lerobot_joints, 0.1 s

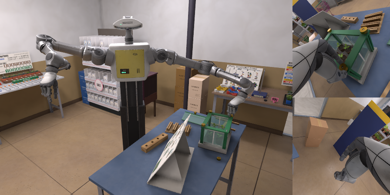R joints 51 109 -60 136 59 -54 72, 522 -452 440, 0 0 -100, 98 -21 0, 21, tips 14 24 134, 17 77 136, 7 47 80, -11 43 71. L joints -1 73 2 61 112 -87 -100, 369 730 181, 0 1 -100, -39 92 0, 7, tips 16 -34 134, 16 -68 135, 7 -47 71, -11 -45 63. Torso joints 900. Base. Camera 1614 -1 851, -93 7 -37, 9 100 -2
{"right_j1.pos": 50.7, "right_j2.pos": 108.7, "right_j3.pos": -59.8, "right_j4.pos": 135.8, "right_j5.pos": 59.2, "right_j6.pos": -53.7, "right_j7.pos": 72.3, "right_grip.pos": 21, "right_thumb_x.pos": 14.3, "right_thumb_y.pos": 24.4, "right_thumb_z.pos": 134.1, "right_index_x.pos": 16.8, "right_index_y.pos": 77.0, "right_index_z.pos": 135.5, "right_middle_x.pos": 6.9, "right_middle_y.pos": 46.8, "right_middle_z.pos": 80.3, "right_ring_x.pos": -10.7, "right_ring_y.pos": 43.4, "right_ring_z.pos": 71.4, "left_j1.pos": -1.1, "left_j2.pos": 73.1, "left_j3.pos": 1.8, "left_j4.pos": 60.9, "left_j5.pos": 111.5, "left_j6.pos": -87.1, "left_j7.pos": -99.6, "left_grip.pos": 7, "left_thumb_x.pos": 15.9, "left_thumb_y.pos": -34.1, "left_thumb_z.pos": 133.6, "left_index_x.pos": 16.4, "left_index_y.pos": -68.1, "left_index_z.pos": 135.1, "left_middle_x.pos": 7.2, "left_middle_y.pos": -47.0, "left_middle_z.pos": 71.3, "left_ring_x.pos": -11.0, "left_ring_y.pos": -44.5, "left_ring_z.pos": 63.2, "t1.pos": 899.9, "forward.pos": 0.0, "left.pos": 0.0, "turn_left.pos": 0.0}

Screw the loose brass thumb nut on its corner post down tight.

{"right_j1.pos": 50.6, "right_j2.pos": 108.8, "right_j3.pos": -59.8, "right_j4.pos": 135.9, "right_j5.pos": 59.3, "right_j6.pos": -53.5, "right_j7.pos": 72.3, "right_grip.pos": 20, "right_thumb_x.pos": 13.9, "right_thumb_y.pos": 24.1, "right_thumb_z.pos": 134.1, "right_index_x.pos": 16.4, "right_index_y.pos": 77.3, "right_index_z.pos": 135.5, "right_middle_x.pos": 6.7, "right_middle_y.pos": 46.9, "right_middle_z.pos": 80.1, "right_ring_x.pos": -10.7, "right_ring_y.pos": 43.4, "right_ring_z.pos": 71.4, "left_j1.pos": 5.8, "left_j2.pos": 72.2, "left_j3.pos": -2.3, "left_j4.pos": 55.7, "left_j5.pos": 108.2, "left_j6.pos": -95.5, "left_j7.pos": -109.5, "left_grip.pos": 0, "left_thumb_x.pos": 19.6, "left_thumb_y.pos": -66.6, "left_thumb_z.pos": 119.5, "left_index_x.pos": 22.9, "left_index_y.pos": -36.2, "left_index_z.pos": 120.3, "left_middle_x.pos": 7.2, "left_middle_y.pos": -47.5, "left_middle_z.pos": 68.4, "left_ring_x.pos": -11.0, "left_ring_y.pos": -45.1, "left_ring_z.pos": 61.2, "t1.pos": 899.9, "forward.pos": 0.1, "left.pos": 0.0, "turn_left.pos": 0.0}
